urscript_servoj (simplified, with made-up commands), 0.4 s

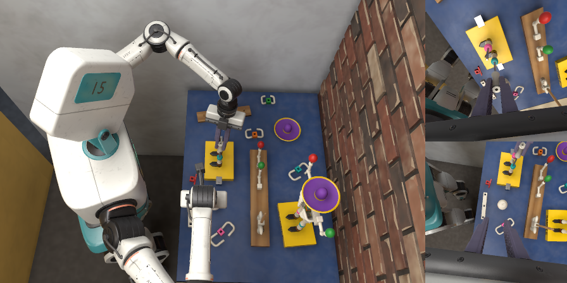R joints 141 69 -116 139 -63 76 0, 301 -195 297, 10 24 -97, 92 -39 0, 34. L joints 102 20 -104 86 120 -74 112, 442 9 209, -20 -25 -95, 79 -61 0, 16. Torso joints 393. Base. Camera 177 -539 1474, 17 41 -90, 93 -37 1
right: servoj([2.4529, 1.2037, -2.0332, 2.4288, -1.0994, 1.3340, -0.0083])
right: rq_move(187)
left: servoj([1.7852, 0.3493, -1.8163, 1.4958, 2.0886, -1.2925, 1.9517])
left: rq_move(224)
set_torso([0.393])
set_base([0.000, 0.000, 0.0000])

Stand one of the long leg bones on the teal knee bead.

left: servoj([1.7312, 0.3401, -1.8622, 1.4944, 2.0512, -1.2229, 1.9371])
left: rq_move(254)
